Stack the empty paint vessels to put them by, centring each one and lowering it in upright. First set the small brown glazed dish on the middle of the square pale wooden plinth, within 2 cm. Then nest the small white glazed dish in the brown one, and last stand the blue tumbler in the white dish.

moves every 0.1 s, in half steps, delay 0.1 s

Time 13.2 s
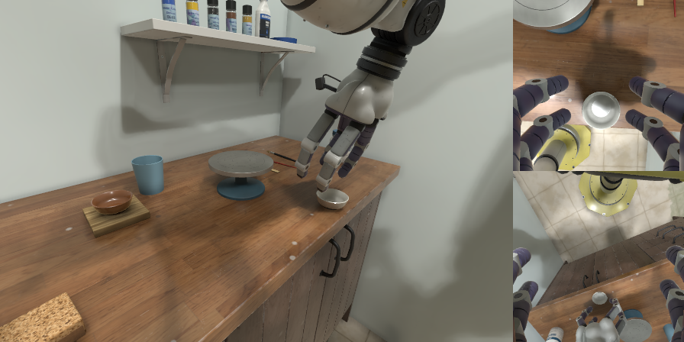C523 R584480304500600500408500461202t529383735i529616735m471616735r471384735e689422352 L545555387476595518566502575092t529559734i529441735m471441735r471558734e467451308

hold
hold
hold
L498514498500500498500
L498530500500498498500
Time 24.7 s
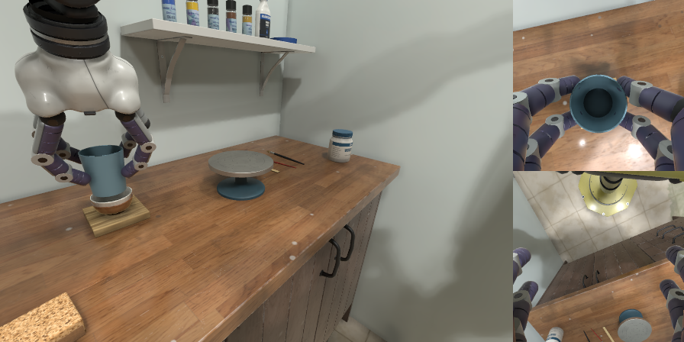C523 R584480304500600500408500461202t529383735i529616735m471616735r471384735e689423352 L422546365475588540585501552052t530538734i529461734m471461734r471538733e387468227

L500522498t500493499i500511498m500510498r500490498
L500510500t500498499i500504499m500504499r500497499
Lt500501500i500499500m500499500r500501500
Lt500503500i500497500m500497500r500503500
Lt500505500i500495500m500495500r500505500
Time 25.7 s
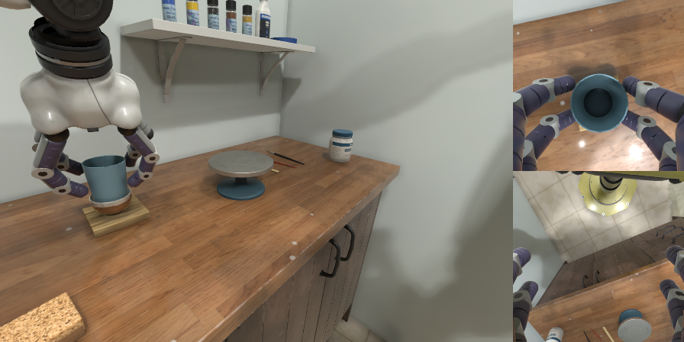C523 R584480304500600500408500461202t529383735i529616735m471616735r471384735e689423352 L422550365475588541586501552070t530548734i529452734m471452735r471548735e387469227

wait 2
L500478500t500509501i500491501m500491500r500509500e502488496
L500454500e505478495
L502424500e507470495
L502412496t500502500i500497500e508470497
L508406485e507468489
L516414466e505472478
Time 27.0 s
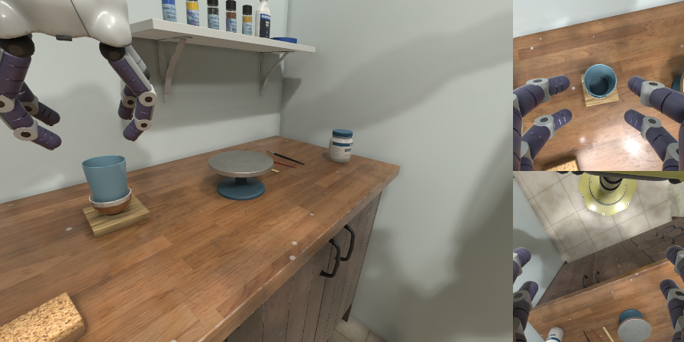C523 R584480304500600500408500461202t529383735i529616735m471616735r471384735e689423352 L429520352475587542586500552088t530557735i529443735m471443735r471556735e387460217

hold
hold
hold
hold
hold
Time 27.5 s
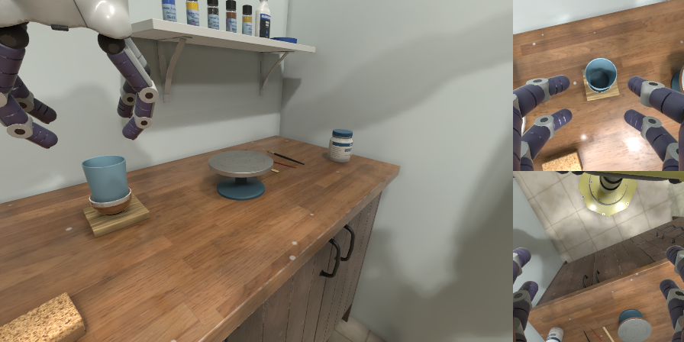C523 R584480304500600500408500461202t529383735i529616735m471616735r471384735e689423352 L430519349475588541586500552088t530557735i529443735m471443735r471556735e388460216

hold
hold
hold
hold
hold
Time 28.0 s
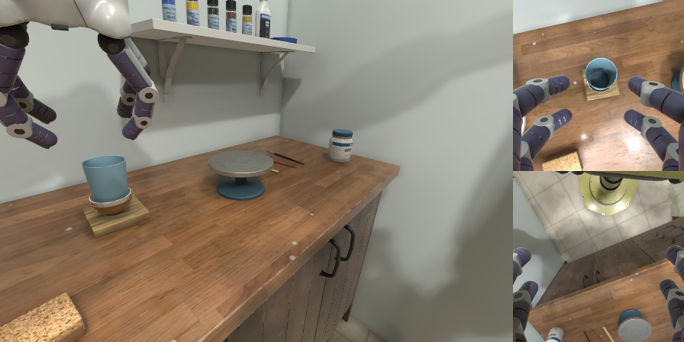C523 R584480304500600500408500461202t529383735i529616735m471616735r471384735e689423352 L430519349475588541586501552088t530557735i529443735m471443735r471556735e388459216

hold
hold
hold
hold
hold
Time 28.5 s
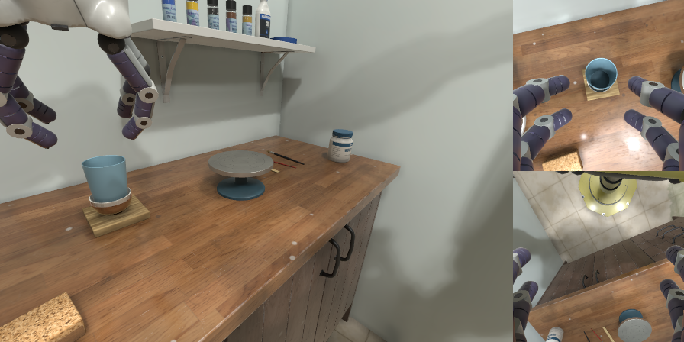C523 R584480304500600500408500461202t529383735i529616735m471616735r471384735e689423352 L430519349475588541586501552088t530557735i529443735m471443735r471556735e388459216

done
